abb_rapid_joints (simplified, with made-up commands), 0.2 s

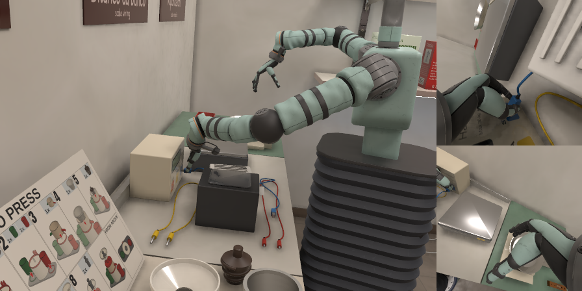R joints 86 83 -77 118 111 -75 83, 439 -231 303, -30 21 -93, 95 0 -31, 81, tips 13 -10 103, 18 89 104, 3 90 105. L joints 52 39 -57 67 90 -50 -41, 584 177 47, 28 18 -94, -27 96 10, 5, tips 13 -27 104, 13 -51 105, 6 -38 53. Torso joints 306. Base. Camera 50 1369 574, 32 -89 -31, -93 -36 8
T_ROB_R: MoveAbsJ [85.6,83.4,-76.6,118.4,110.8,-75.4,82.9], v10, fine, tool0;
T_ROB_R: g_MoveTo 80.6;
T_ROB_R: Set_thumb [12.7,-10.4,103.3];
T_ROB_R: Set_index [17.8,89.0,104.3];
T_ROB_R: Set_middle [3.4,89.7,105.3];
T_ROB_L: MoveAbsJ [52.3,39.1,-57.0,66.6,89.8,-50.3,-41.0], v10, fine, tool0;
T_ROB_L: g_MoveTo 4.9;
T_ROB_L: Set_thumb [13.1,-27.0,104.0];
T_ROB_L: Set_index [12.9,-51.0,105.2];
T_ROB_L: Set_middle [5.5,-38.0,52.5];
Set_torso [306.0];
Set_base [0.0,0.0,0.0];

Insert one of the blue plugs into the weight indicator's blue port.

T_ROB_R: MoveAbsJ [85.6,83.3,-76.6,118.3,110.8,-75.5,82.9], v10, fine, tool0;
T_ROB_R: Set_thumb [12.6,-10.3,103.3];
T_ROB_R: Set_middle [3.4,89.6,105.3];
T_ROB_L: MoveAbsJ [52.6,38.6,-56.8,65.3,90.4,-50.4,-42.1], v30, fine, tool0;
T_ROB_L: g_MoveTo 0.0;
T_ROB_L: Set_thumb [16.2,-53.9,92.1];
T_ROB_L: Set_index [18.1,-24.1,92.2];
T_ROB_L: Set_middle [5.5,-38.1,52.5];
Set_base [0.1,0.0,0.0];
